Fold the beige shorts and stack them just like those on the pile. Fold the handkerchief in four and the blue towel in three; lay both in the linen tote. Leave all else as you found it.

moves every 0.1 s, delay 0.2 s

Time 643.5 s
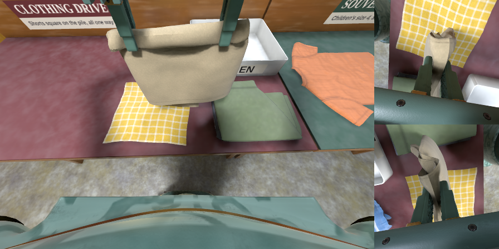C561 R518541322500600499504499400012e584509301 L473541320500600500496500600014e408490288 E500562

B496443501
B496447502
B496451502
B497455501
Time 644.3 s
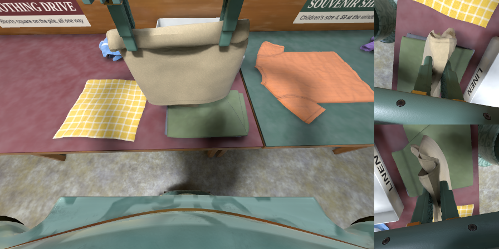C561 R518541322500600499504499400012e583509301 L473541320500600500496500600014e407490288 E500562

B498477500
B499482500
B499488501
B500493501
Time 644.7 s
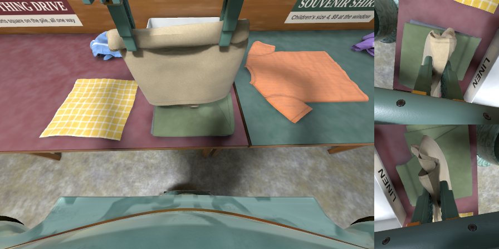C561 R518541322500600499504499400012e583509301 L473541320500600500496500600014e407490288 E500562

hold
hold
hold
hold
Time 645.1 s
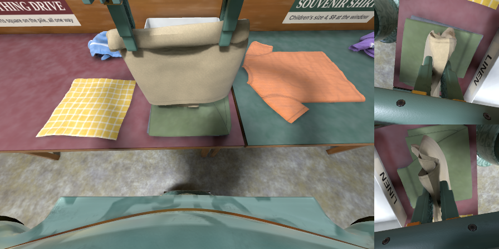C561 R518541322500600499504499400012e584509301 L473541320500600500496500600014e408490288 E500562

hold
R500499499500500500500 L500499499500500500500
hold
hold
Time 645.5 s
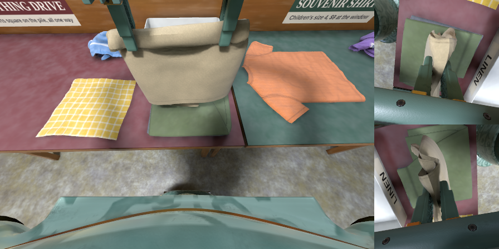C561 R518541321499600499504499400012e584509301 L473541320500600500496500600014e408490288 E500562

hold
hold
hold
hold
